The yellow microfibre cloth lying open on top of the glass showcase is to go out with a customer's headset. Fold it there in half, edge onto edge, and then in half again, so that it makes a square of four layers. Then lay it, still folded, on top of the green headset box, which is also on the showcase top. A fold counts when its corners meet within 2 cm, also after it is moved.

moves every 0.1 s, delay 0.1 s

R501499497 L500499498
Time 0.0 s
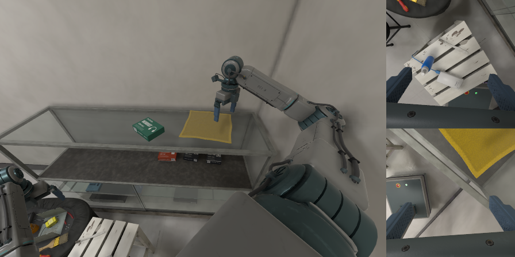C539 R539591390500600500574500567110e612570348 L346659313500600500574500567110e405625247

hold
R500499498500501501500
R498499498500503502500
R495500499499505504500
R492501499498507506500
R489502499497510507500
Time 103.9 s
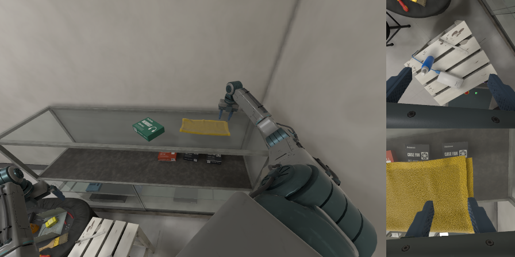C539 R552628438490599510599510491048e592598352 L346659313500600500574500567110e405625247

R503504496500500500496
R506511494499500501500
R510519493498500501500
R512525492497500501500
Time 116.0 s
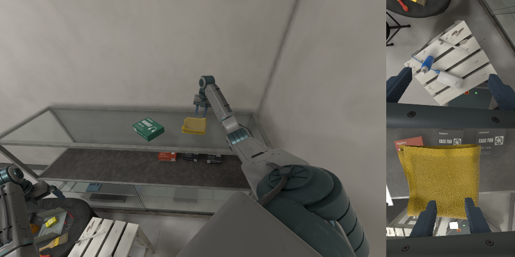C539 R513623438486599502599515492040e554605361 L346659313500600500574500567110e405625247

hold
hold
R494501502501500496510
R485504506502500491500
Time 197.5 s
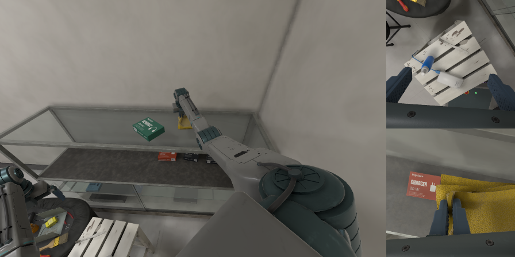C539 R480640461494594534597498522006e520602360 L346659313500600500574500567110e405625247

hold
R501493500501500497500
R503487502502501493500
R504481507503502488500
R505479510503502485500
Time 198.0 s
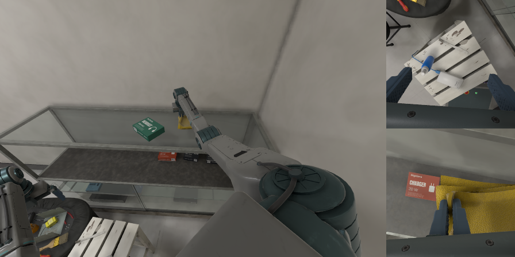C539 R481638462498594535597494522006e518599360 L346659313500600500574500567110e405625247

R504480512503502485500
R503484509503501488500
R502489505502501492500
hold
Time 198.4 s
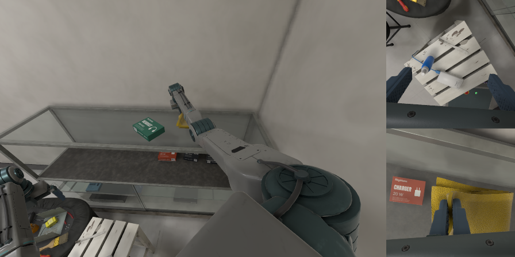C539 R482633466512592537596479519006e512591362 L346659313500600500574500567110e406625247

hold
hold
hold
hold
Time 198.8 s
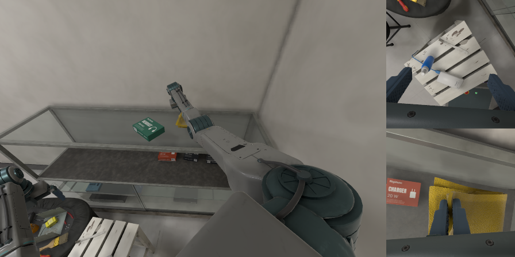C539 R482632467516591538595476519006e511589363 L346659313500600500574500567110e405625247

R501502499503502499500
R501507501505503498500
R501513503508505497500
R500516504510506496500
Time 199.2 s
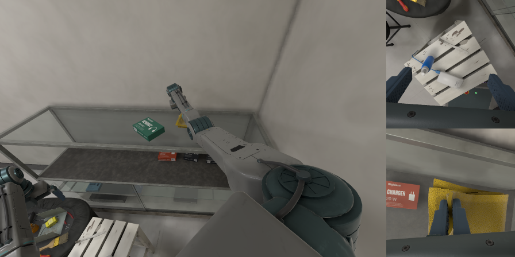C539 R482633467517590540595474516006e511590362 L346659313500600500574500567110e406625247

R499516504509506496500
R499513502508505497500
R500506501
hold
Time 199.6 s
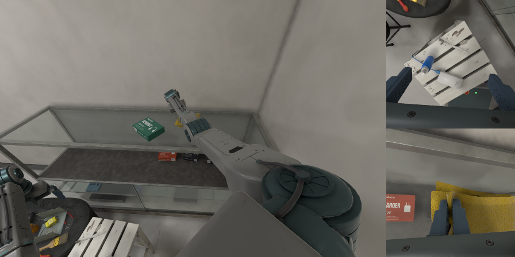C539 R482639469523585548595470507006e508591361 L346659313500600500574500567110e406625247

hold
hold
hold
hold
hold
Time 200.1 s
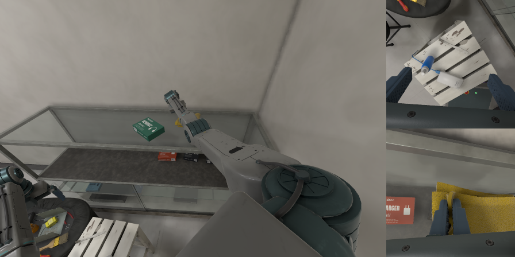C539 R482640470524584548595470507006e508592360 L346659313500600500574500567110e406625247

hold
hold
R502498496
hold
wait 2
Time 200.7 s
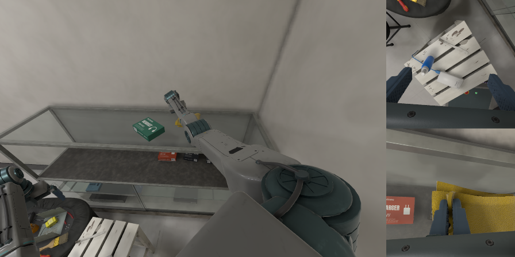C539 R482640469524584548595470507006e508592360 L346659313500600500574500567110e406625247

R501497498500500500522
hold
hold
R501498497
hold
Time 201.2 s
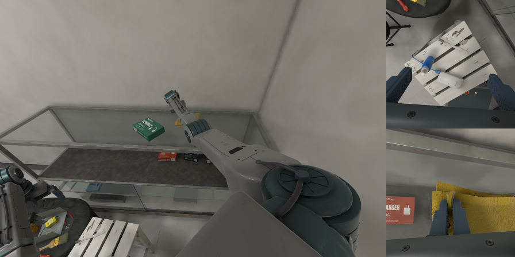C539 R482640470523584548595470507006e508592360 L346659313500600500574500567110e406625247

hold
hold
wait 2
R499494496
R497489494
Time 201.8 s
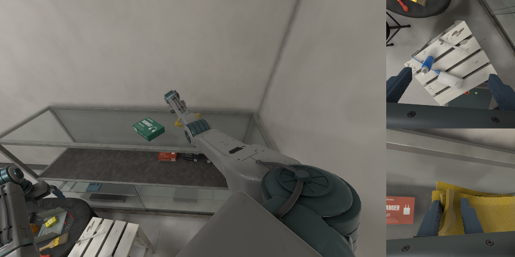C539 R482639470524584548595470507028e508592360 L346659313500600500574500567110e406625247

R495483492
R493478491
R492477491
R493480492
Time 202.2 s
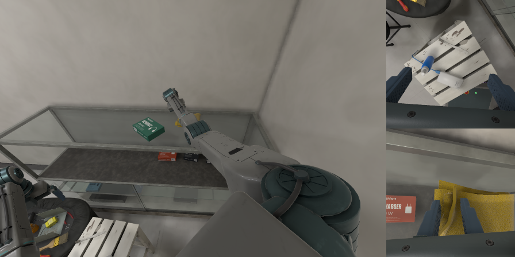C539 R480635468523584548595470507028e508594360 L346659313500600500574500567110e406625247

R495486493
hold
R500496497
hold
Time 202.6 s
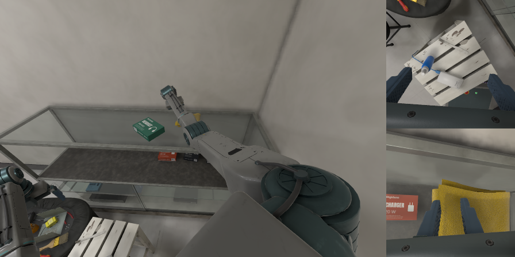C539 R478631466524584548595470507028e507594359 L346659313500600500574500567110e406625247

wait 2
R499495494498502503518
R497492490495503506500
R495487485492505510500
R494485481490506512500
